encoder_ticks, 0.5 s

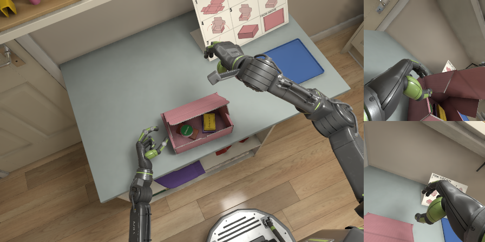R joints 77 16 -46 88 30 -90 59, 639 -63 1169, 30 22 -93, 95 -18 26, 60, tips 15 9 124, 24 84 126, 7 84 126, -10 40 66, -22 39 60. L joints 20 38 -31 86 -12 14 137, 586 171 956, 36 -93 -1, -92 -35 -14, 38, tips 15 -20 125, 24 -73 125, 6 -73 125, -10 -40 66, -21 -39 60. Torso joints 440. Base. Camera 227 152 1867, 38 -8 -92, -40 -91 -9
2921,2234,1530,3048,2389,1024,2717,60,15,9,124,24,84,126,7,84,126,-10,40,66,-22,39,60,2272,2485,1697,3027,1913,2205,3612,38,15,-20,125,24,-73,125,6,-73,125,-10,-40,66,-21,-39,60,440,0,0,2048

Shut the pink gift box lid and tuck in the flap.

2973,2064,1449,2868,2369,1078,2682,60,15,9,124,24,84,126,6,85,126,-10,40,66,-21,39,60,2270,2485,1697,3031,1913,2201,3611,38,15,-20,124,24,-73,125,6,-73,125,-10,-40,66,-21,-39,60,440,0,0,2048
